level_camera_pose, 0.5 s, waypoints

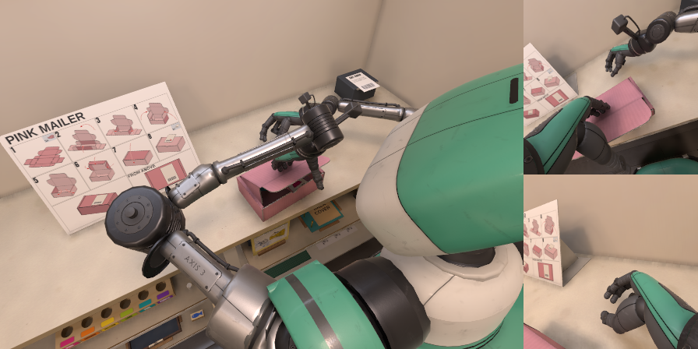R -9 618 650, -59 67 -46, -61 1 79, 21, tips 15 29 124, 24 65 126, 6 65 126, -10 40 66, -21 39 60. L 79 526 428, 19 98 -11, 58 -20 -79, 96, tips 15 13 123, 21 -107 124, 4 -107 125, -12 -107 122, -28 -104 102. Base. Camera 678, -4 77 63, 100 5 0
R498655412441567454439501579021t500500500i500500500m500500500r500500500l500500500 L520631357519598489558480421096t500500500i500500500m500500500r500500500l500500500 B500500500

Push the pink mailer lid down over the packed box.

Rt499500500r500500499 L522643354517598491558482421096i500501500l500500501
